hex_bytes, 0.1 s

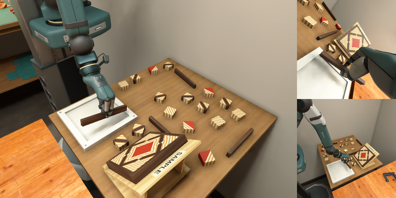R -147 493 479, -9 98 -16, 65 -6 -75, 2, tips 15 35 123, 16 58 124, 7 45 63. Base. Camera 575, 0 67 75, 100 0 0

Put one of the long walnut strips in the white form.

800800800800800800FFF800800800800800800800800800800800800
